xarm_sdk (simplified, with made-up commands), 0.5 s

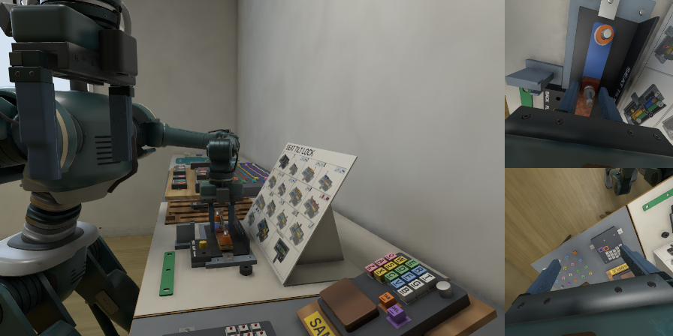R 334 -448 297, 0 0 -100, 0 100 0, 110. L 362 75 49, 1 -1 -100, 95 30 0, 39. Base. Camera 518 -736 332, -9 99 -15, 100 9 1
right.set_servo_cartesian([334.2, -447.7, 297.5, -180.0, 0.0, -180.0])
right.set_gripper_position(850)
left.set_servo_cartesian([361.6, 75.2, 48.6, 179.8, 0.5, 107.7])
left.set_gripper_position(299)
base.move(0.0, 0.0, 0.0)

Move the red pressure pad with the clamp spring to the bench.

left.set_servo_cartesian([362.1, 74.3, 58.0, 179.7, 0.5, 107.9])
left.set_gripper_position(1)
